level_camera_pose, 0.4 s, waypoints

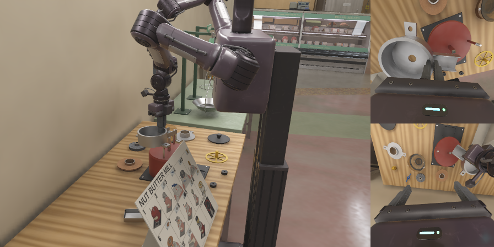R -113 323 1459, 0 100 0, -6 0 -100, 110. L -80 539 1277, 2 100 -2, 62 0 78, 6. Base. Camera 780, 1 37 93, 100 -3 0
R472581615500600500494500400110 L480635569502600498562500578006 B500500500

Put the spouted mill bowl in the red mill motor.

L490633575500600498594500533000
